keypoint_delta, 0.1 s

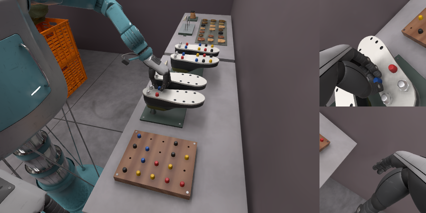R -199 346 96, 0 100 0, 94 0 -34, 96, tips 15 -12 123, 21 106 124, 4 106 125. L -8 465 625, 0 100 0, -96 0 28, 10, tips 14 -33 125, 24 -58 126, 7 -59 125. Base. Camera 586, -1 68 73, 100 1 0

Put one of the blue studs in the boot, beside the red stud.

R500500500 L500501500495499502505499499t500503500i500498500m500498500 B500500500
